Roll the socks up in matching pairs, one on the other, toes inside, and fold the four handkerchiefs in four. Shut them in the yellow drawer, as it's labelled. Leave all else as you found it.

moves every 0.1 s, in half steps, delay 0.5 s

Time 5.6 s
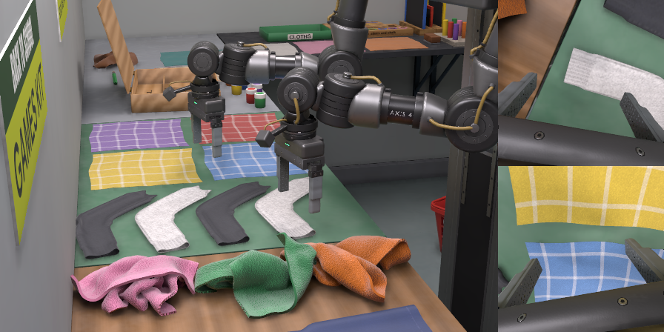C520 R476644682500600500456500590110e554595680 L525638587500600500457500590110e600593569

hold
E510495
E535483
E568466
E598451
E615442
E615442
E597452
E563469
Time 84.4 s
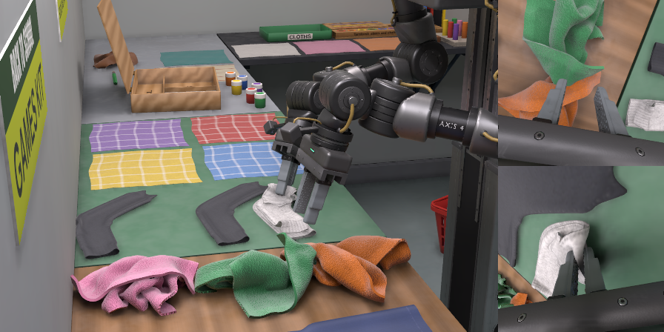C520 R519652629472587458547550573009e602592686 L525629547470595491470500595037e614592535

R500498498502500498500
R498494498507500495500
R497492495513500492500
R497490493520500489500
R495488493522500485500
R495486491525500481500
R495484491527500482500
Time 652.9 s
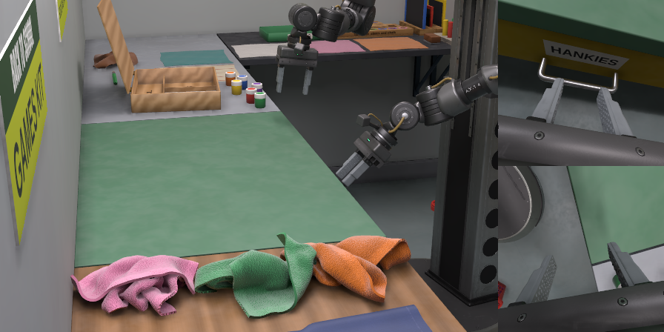C520 R534637789486599498402486483068e586592845 L561669695430571488483500599047e660592678

R530496506 L542472506e538486494
R526496505500500500511 L534476505499500502517e531488496
R518498502 L525484502
R512498502 L516490501
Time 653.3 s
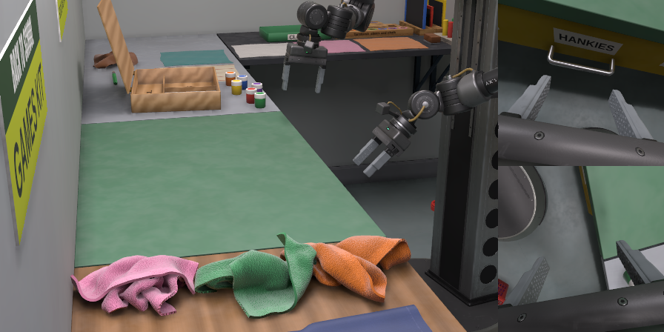C520 R541636790486599498402486483089e586590851 L573662697431571489483500599079e671589675

L508494503
L502498501
hold
hold
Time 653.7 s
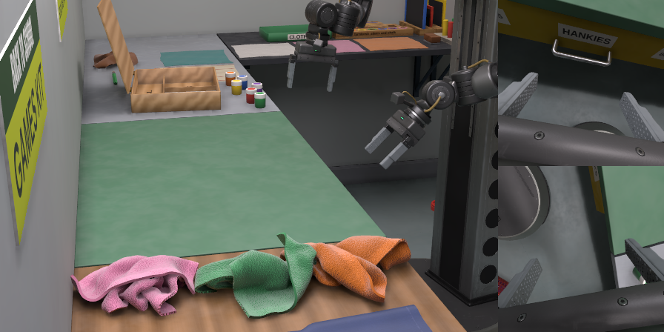C520 R547635791486599498403485483110e586588857 L581656698430571488483500599110e680586673

hold
hold
hold
hold
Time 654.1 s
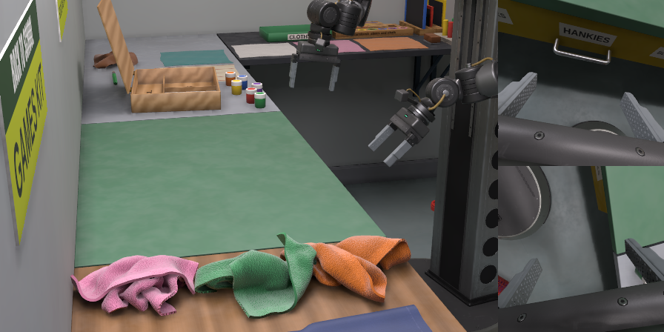C520 R548635791486599498403486483110e586587858 L582655699430570488484500599110e681586673

hold
hold
hold
hold
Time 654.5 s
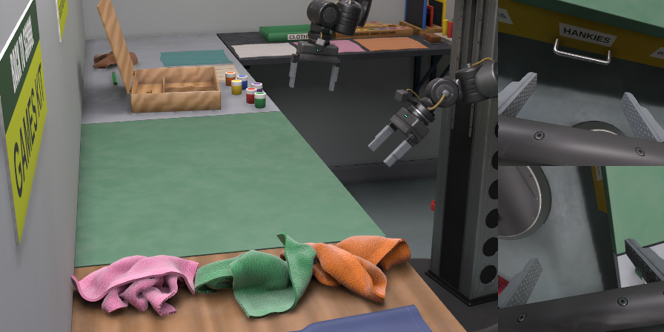C520 R548635791486599498402486483110e586588858 L582655698430570488483500599110e681586673

hold
